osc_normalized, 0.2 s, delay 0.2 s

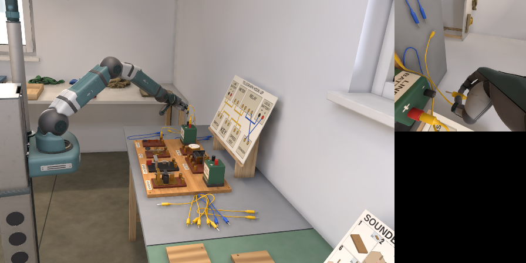R 783 334 195, 81 -21 -55, 29 95 7, 1, tips 19 35 107, 19 56 108, 7 45 63. Base. Camera 38 -1443 755, 39 86 -33, 92 -39 7

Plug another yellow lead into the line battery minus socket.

[0.003, -0.018, -0.010, -0.002, 0.001, -0.011, 1.00, 0.000, 0.000, 0.000, 0.000, 0.000, 0.000, 0.000, 0.000, 0.000, 0.000, 0.000, 0.000]
